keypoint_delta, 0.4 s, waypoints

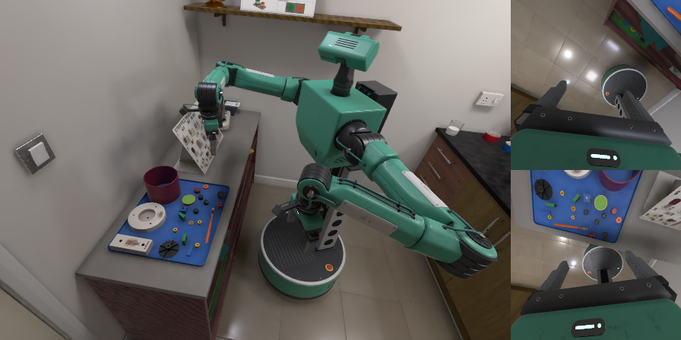R -140 543 818, 0 100 0, -28 0 96, 110. L 166 588 433, 0 100 0, -28 0 96, 110. Base. Camera 900, 4 63 77, 100 -7 0

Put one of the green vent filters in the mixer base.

R500500500501499499501499499 L500500500499500500499500500 B547460614
